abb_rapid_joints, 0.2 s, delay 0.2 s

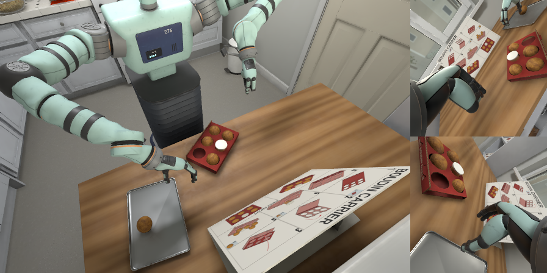R joints 101 64 -103 90 124 -29 -30, 611 -173 89, 20 -5 -98, 41 91 4, 66, tips 13 0 105, 18 78 106, 3 79 106. L joints 118 88 -111 142 61 -58 95, 454 195 163, 13 0 -99, -93 33 -12, 0, tips 17 -37 68, 15 -39 104, 6 -36 62. Torso joints 185. Base. Camera 890 -211 629, -56 27 -78, 49 87 -5
T_ROB_R: MoveAbsJ [100.8,63.9,-103.1,89.8,124.0,-29.2,-30.5], vmax, fine, tool0;
T_ROB_R: g_MoveTo 66.4;
T_ROB_R: Set_thumb [12.9,-0.4,104.7];
T_ROB_R: Set_index [17.7,78.3,105.5];
T_ROB_R: Set_middle [3.0,78.8,105.6];
T_ROB_L: MoveAbsJ [118.3,87.6,-111.5,141.5,61.0,-57.9,94.8], vmax, fine, tool0;
T_ROB_L: g_MoveTo 0.0;
T_ROB_L: Set_thumb [17.4,-37.2,67.8];
T_ROB_L: Set_index [15.1,-38.8,104.2];
T_ROB_L: Set_middle [5.6,-36.3,62.1];
Set_torso [184.8];
Set_base [0.0,0.0,0.0];

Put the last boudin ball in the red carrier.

T_ROB_R: MoveAbsJ [92.4,69.0,-95.0,79.7,133.2,-36.8,-41.2], vmax, fine, tool0;
T_ROB_R: g_MoveTo 66.8;
T_ROB_R: Set_thumb [13.0,-1.1,104.6];
T_ROB_R: Set_index [17.7,78.4,105.5];
T_ROB_R: Set_middle [3.1,79.0,105.7];
T_ROB_L: MoveAbsJ [118.3,87.5,-111.5,141.5,60.9,-57.9,94.8], vmax, fine, tool0;
T_ROB_L: Set_thumb [17.3,-37.5,67.9];
T_ROB_L: Set_index [14.9,-39.7,105.1];
T_ROB_L: Set_middle [5.2,-36.4,62.7];
